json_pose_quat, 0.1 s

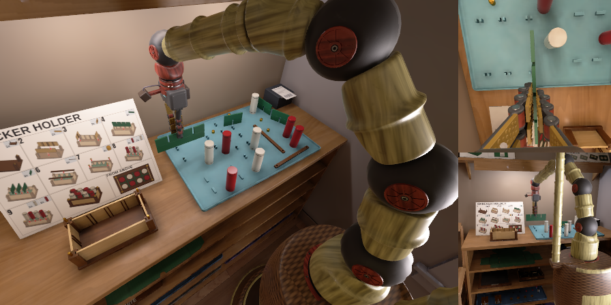R 615 231 966, 1 -1 -100, -100 -7 -1, 4. Base. Camera 58 383 1458, 58 -38 -72, -49 -87 7
{"arm": {"position": [0.615, 0.231, 0.966], "rotation": [0.001, 0.730, -0.684, 0.005], "gripper": 0.004}, "base": [0.000, 0.000, 0.000]}

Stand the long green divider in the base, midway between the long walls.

{"arm": {"position": [0.601, 0.293, 0.980], "rotation": [0.000, 0.730, -0.683, 0.002], "gripper": 0.000}}
